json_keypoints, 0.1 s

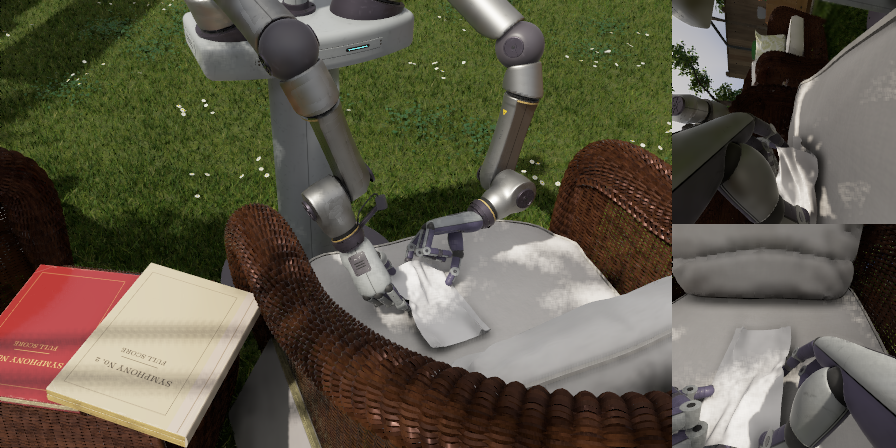R 502 10 417, -15 57 -80, 94 -17 -30, 44, tips 16 6 137, 27 96 138, 5 36 99, -11 31 88. L 479 97 415, 51 -55 -66, 51 81 -29, 45, tips 16 -5 137, 27 -98 139, 5 -36 96, -11 -30 85. Camera 1296 -434 1307, -73 29 -62, 37 93 -1
{"right": {"points": [520.7, -59.2, 513.2, 472.3, 15.1, 426.3, 532.4, 4.4, 407.2], "thumb": [16.1, 5.7, 136.8], "index": [26.6, 96.2, 138.3], "middle": [5.5, 36.0, 98.7], "ring": [-10.9, 30.5, 88.3]}, "left": {"points": [418.1, 163.2, 494.3, 496.0, 123.4, 406.0, 462.8, 70.5, 424.5], "thumb": [16.4, -5.3, 137.1], "index": [26.8, -98.4, 138.9], "middle": [5.5, -35.6, 96.0], "ring": [-10.9, -30.4, 85.3]}}

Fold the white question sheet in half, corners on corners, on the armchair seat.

{"right": {"points": [515.3, -59.6, 512.8, 472.4, 14.9, 423.1, 534.3, 4.8, 408.2], "thumb": [15.9, 5.4, 136.8], "index": [26.5, 96.7, 138.2], "middle": [5.5, 36.0, 98.9], "ring": [-10.8, 30.6, 88.4]}, "left": {"points": [420.0, 164.4, 495.2, 496.8, 123.6, 406.3, 463.7, 70.6, 426.2], "thumb": [17.6, -4.6, 137.1], "index": [26.6, -98.4, 138.9], "middle": [5.5, -35.3, 96.7], "ring": [-10.9, -30.4, 85.1]}}
